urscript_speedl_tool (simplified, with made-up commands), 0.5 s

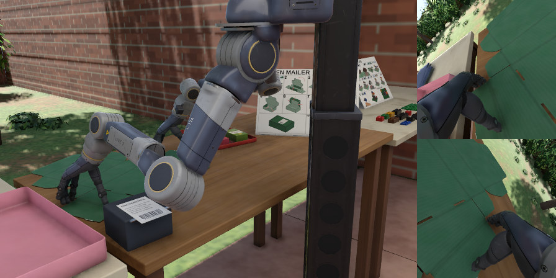R -147 452 1416, 17 98 4, -97 16 16, 96, tips 15 -12 123, 21 104 125, 4 107 125, -12 107 121, -28 103 103. L -344 456 1010, 6 100 -6, 92 -8 -38, 96, tips 15 12 123, 21 -106 124, 4 -106 125, -13 -106 121, -28 -105 102. Base. Camera 1255, -1 28 96, 100 3 0

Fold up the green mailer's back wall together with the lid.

right: speedl(in_tool([-0.018, 0.034, -0.061, 0.14, -0.09, -0.21]), a=5)
right: rq_move(0)
right: set_thumb([0.000, 0.000, 0.000])
right: set_index([-0.002, -0.003, 0.001])
right: set_middle([0.000, 0.000, 0.000])
right: set_ring([0.000, 0.000, 0.000])
right: set_little([0.000, 0.000, 0.000])
left: speedl(in_tool([0.034, 0.053, -0.049, -0.02, -0.07, 0.51]), a=5)
left: rq_move(0)
left: set_thumb([0.000, 0.000, 0.000])
left: set_index([0.000, 0.000, 0.000])
left: set_middle([-0.001, -0.008, -0.002])
left: set_ring([0.000, 0.000, 0.000])
left: set_little([0.000, 0.000, 0.000])
set_base([0.000, 0.000, 0.000])
